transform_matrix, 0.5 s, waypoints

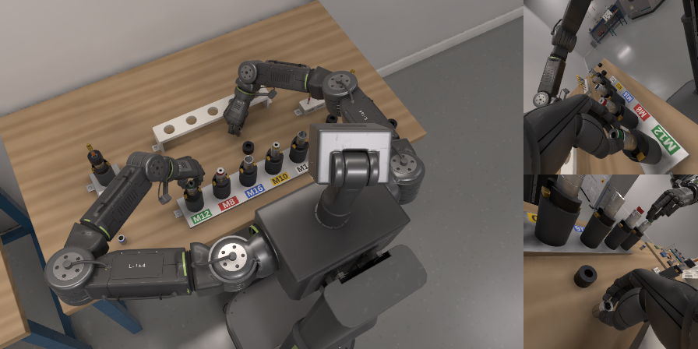R 550 -52 36, 0 0 -100, -50 87 0, 13, tips 13 26 105, 20 52 105, 5 52 105, -8 35 47, -18 35 43. L 382 178 156, 3 -1 -100, 0 100 -1, 13, tips 13 -22 105, 20 -47 106, 5 -50 105, -8 -36 47, -18 -35 43. Base. Camera -158 322 1284, 38 -26 -89, -48 -88 5
right matrix: -0.865 -0.501 0.003 0.550 -0.501 0.865 -0.002 -0.052 -0.001 -0.004 -1.000 0.036; gripper: 0.013; thumb: 0.013 0.026 0.105; index: 0.020 0.052 0.105; middle: 0.005 0.052 0.105; ring: -0.008 0.035 0.047; little: -0.018 0.035 0.043
left matrix: -0.999 -0.002 0.034 0.382 -0.003 1.000 -0.013 0.178 -0.034 -0.013 -0.999 0.156; gripper: 0.013; thumb: 0.013 -0.022 0.105; index: 0.020 -0.047 0.106; middle: 0.005 -0.050 0.105; ring: -0.008 -0.036 0.047; little: -0.018 -0.035 0.043
base: 0.000 0.000 0.000

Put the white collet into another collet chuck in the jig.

right matrix: -0.866 -0.501 0.003 0.549 -0.501 0.866 -0.002 -0.052 -0.001 -0.003 -1.000 0.072; gripper: 0.000; thumb: 0.014 0.038 0.101; index: 0.019 0.046 0.103; middle: 0.005 0.047 0.103; ring: -0.009 0.036 0.046; little: -0.017 0.034 0.043
left matrix: -0.999 -0.002 0.035 0.382 -0.003 1.000 -0.013 0.178 -0.035 -0.013 -0.999 0.171; gripper: 0.025; thumb: 0.012 -0.016 0.105; index: 0.020 -0.055 0.106; middle: 0.006 -0.058 0.106; ring: -0.008 -0.035 0.048; little: -0.018 -0.035 0.044
